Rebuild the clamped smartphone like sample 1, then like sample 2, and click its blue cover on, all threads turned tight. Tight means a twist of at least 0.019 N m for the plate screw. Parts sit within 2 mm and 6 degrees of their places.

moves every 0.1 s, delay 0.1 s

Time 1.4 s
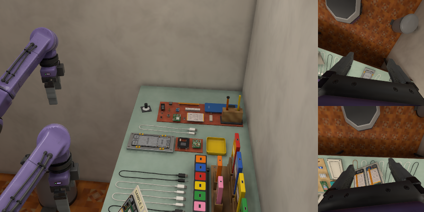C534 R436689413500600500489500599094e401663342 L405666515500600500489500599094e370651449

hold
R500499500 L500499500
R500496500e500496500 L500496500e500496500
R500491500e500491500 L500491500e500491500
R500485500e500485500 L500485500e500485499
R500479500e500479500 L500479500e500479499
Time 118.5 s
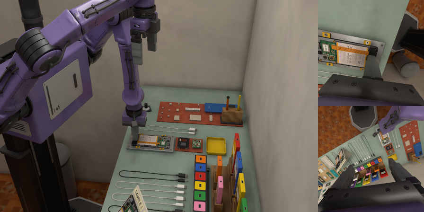C534 R490616494500600500539500592094e425590448 L476731532500600500401500511012e465593537

L536491499500500500525
L551495499
L561498499500501500500
L567500498
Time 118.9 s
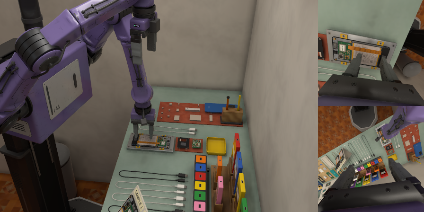C534 R490616494500600500539500592094e425590448 L487728531500600500401500511052e464592538

L569500498
L569500498
L567499499500501499500
L562500499
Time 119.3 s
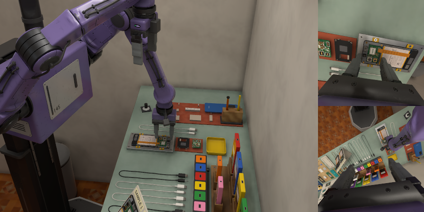C534 R490616494500600500539500592094e425590448 L508728531499600500401499512052e471597538

L553501499
L539504500
L525507500
L512506500
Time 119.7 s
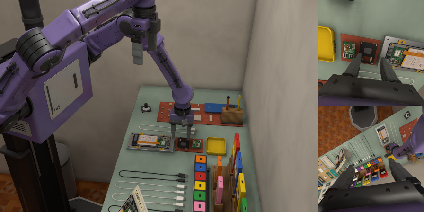C534 R490616494500600500539500592094e425590448 L525729531500600500401500512052e477604538

hold
hold
hold
L500505500
L500510499500499500500
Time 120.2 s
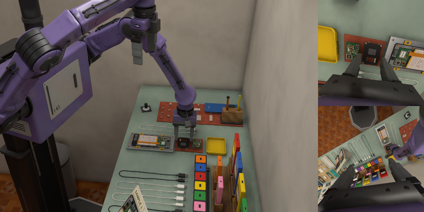C534 R490616494500600500539500592094e425590448 L527730530500600500401500512052e479606538

L500512499
L500511499
L500507500
L500504500
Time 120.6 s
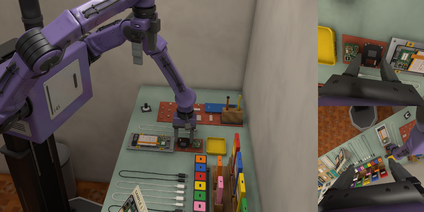C534 R490616494500600500539500592094e425590448 L527733530500600500401500512052e480608538

hold
hold
hold
L500500500500500500492
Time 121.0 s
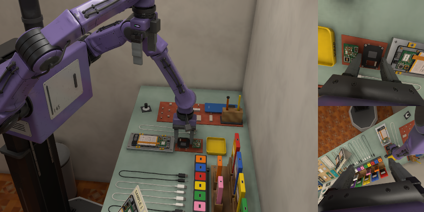C534 R490616494500600500539500592094e425590448 L527734530500600500401500512052e481609538

hold
L500500500500500500492
hold
L499496500
L499491500
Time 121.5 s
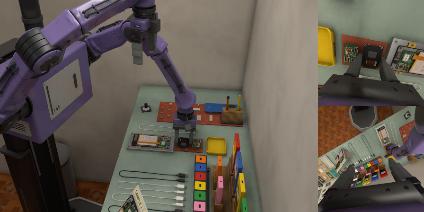C534 R490616494500600500539500592094e425590448 L527734530500600500401500512049e481609538

L494485500
L484481500
L470482500
L456488500
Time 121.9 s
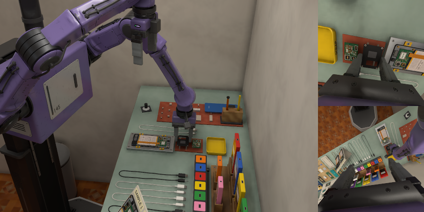C534 R490616494500600500539500592094e425590448 L526731530500600500401500511049e479606538

L451495500
L452501500
L463505500
L476509500
